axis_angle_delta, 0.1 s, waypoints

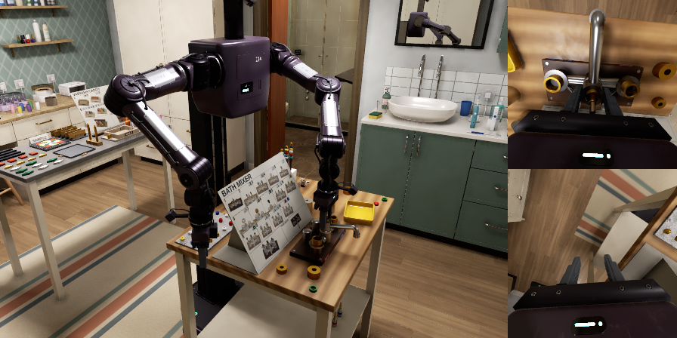R 325 -470 111, 0 0 -100, -66 75 0, 45. L 497 -40 93, 0 0 -100, 14 -99 0, 39. Base. Camera 1047 -1119 814, -58 71 -40, 78 63 -1

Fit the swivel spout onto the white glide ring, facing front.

right position: 0.0 0.0 0.0
left position: -0.2 0.0 0.0; rotation: -0.01 0.23 -0.97 0.5; gripper: 5.1
base: 0.0 0.0 0.0
